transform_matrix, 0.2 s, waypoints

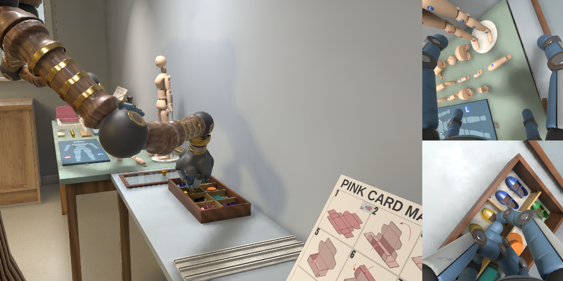R 627 5 34, -2 41 -91, 100 4 0, 0, tips 0 35 114, 22 0 180, 1 -8 139, 11 0 162. L 447 467 180, 52 35 -78, 45 -89 -10, 195, tips 0 110 179, 110 0 179, 0 -110 179, -110 0 179. Base. Camera 278 -1301 500, 30 93 -21, 95 -31 0
right matrix: -0.033 0.999 -0.017 0.627 0.913 0.037 0.407 0.005 0.408 -0.002 -0.913 0.034; gripper: 0.000; thumb: 0.000 0.035 0.114; index: 0.022 0.000 0.180; middle: 0.001 -0.008 0.139; ring: 0.011 0.000 0.162
left matrix: 0.727 0.451 0.518 0.447 0.300 -0.887 0.351 0.467 0.617 -0.100 -0.780 0.180; gripper: 0.195; thumb: 0.000 0.110 0.179; index: 0.110 0.000 0.179; middle: 0.000 -0.110 0.179; ring: -0.110 0.000 0.179
base: 0.000 0.000 0.000

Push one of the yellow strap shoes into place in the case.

right matrix: -0.032 0.999 -0.017 0.628 0.913 0.036 0.406 0.001 0.406 -0.003 -0.914 0.034; thumb: 0.000 0.034 0.120; index: 0.015 0.001 0.176; middle: 0.000 -0.016 0.128; ring: 0.023 0.000 0.151
left matrix: 0.731 0.448 0.515 0.448 0.297 -0.888 0.350 0.467 0.614 -0.103 -0.783 0.180
